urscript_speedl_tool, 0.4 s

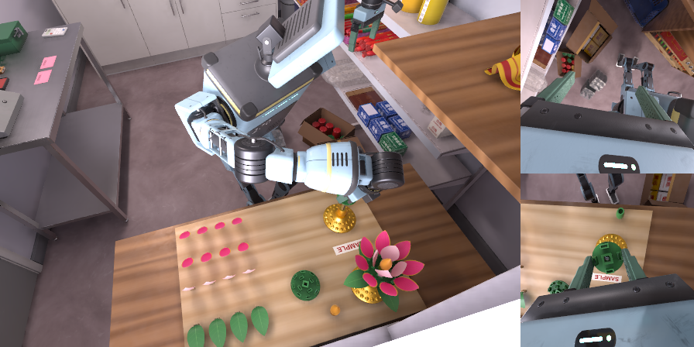R 212 719 436, -18 94 29, 85 1 52, 51. L 331 549 974, 0 100 0, -76 0 -65, 110. Base. Camera 890, -6 81 59, 100 7 0

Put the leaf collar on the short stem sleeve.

speedl(in_tool([-0.016, 0.000, 0.042, 0.00, 0.00, 0.00]), a=5) # right
rq_move(142) # right
speedl(in_tool([0.000, 0.000, 0.000, 0.00, 0.00, 0.00]), a=5) # left
rq_move(0) # left
set_base([0.000, 0.000, 0.000])
